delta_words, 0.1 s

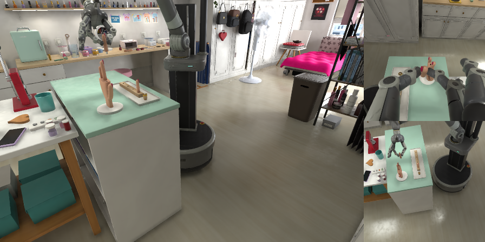R -350 109 960, 38 71 -59, -83 -3 -56, 9, tips 0 -19 175, 30 95 176, 0 14 177, -30 95 176. Camera 1238, -1 48 88, 100 2 0

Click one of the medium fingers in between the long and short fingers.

R left 14 up 5 near 39 tipnear 1 cw 1 close 9t500521490i500501499m500466482r500500500
